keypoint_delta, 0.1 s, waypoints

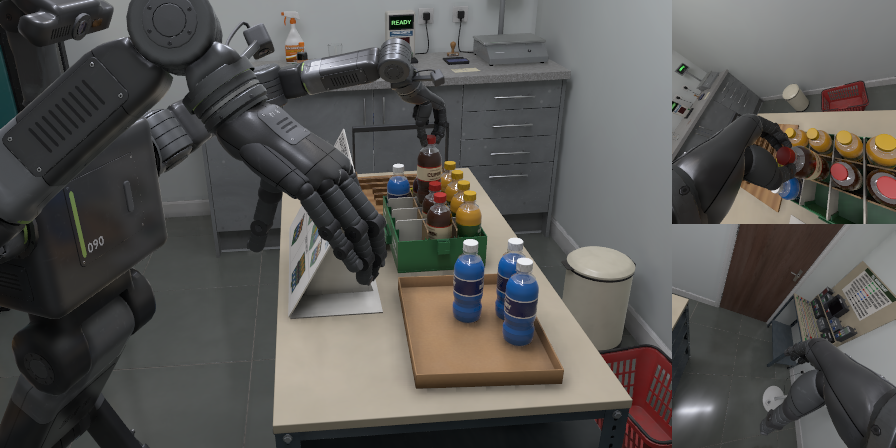R -31 272 523, 0 100 0, 92 0 -38, 96, tips 15 -12 123, 21 106 124, 4 106 125, -13 107 122, -28 104 102. L 199 472 1440, -1 100 -1, -72 -1 -69, 21, tips 15 -30 124, 24 -66 125, 6 -65 125, -10 -42 56, -22 -42 51. Base. Camera 731, -2 43 90, 100 4 0

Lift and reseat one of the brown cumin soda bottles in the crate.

R500500500500500500500500500 L501530498509500515488499494t501488496i499506498m500507498r500500500l501501501 B500499500
